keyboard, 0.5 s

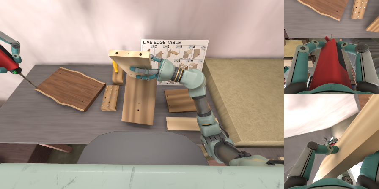R -12 330 393, -93 -8 35, -34 51 -79, 97, tips 0 11 125, 68 45 144, -62 46 143. L -425 242 292, 0 100 1, 87 0 49, 39, tips 0 24 145, 22 -15 146, -28 -12 146. Base. Head 1 55. Camera 1522, 0 82 57, 100 0 0

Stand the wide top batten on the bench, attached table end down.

R> d14 f81 w19 k24 q1 j5 x3 index 0 1 0 L> x15
